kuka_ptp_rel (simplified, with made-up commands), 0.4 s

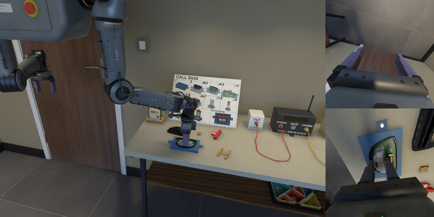R joints -3 -4 45 78 5 -74 39, 268 -492 793, -3 -1 -100, 100 1 -3, 32. L joints -9 -4 25 110 0 -99 -21, 340 391 957, 0 0 -100, -9 100 0, 94. Torso joints 633. Base. Camera -652 -600 1416, 88 22 -43, 25 -97 1

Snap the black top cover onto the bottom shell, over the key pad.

R: PTP_REL {A1 -0.03, A2 -0.05, A3 -4.14, A4 4.37, A5 3.34, A6 -4.34, A7 2.26}
R: GRIP(71.9)
L: PTP_REL {A1 0.12, A2 0.05, A3 -0.02, A4 -0.07, A5 0.01, A6 -0.02, A7 0.02}
